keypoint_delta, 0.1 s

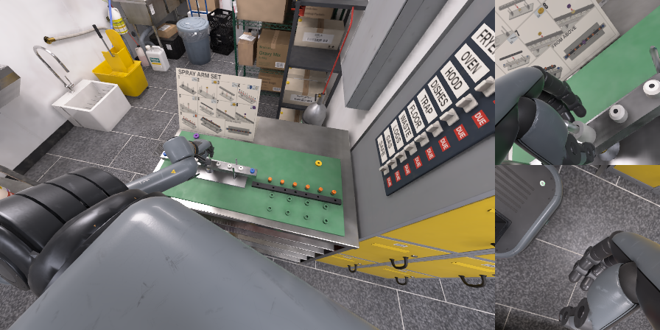R 272 918 -273, -40 62 -67, 31 78 54, 32, tips 17 23 124, 26 71 125, 6 71 124, -15 71 121. L -172 632 434, -1 100 0, -23 0 -97, 33, tips 17 -22 123, 26 -71 125, 6 -72 125, -13 -40 66. Base. Head 31 57. Camera 1619, 0 84 54, 100 0 0

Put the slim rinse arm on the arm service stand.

R500500500501503502499496498t500500500i500500499m500499500r500500500 L500494500501501505499501496t500500500i500500500m500501500r500500500 B500500500
